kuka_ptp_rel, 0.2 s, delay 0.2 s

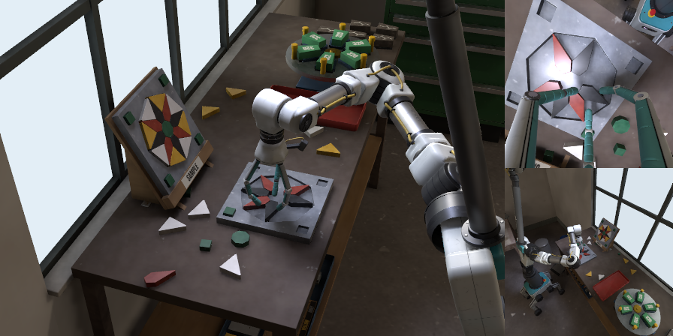R joints 137 68 -100 125 108 -98 -20, 549 -308 850, 0 0 -100, 21 98 0, 50, tips 0 -31 199, 27 16 200, -27 16 199. Torso joints 126. Base. Camera 425 999 1974, 10 -78 -61, -99 -12 -1

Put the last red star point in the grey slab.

PTP_REL {A1 -1.48, A2 -7.04, A3 0.00, A4 -5.79, A5 -0.01, A6 1.55, A7 -0.92}
GRIP(50.2)
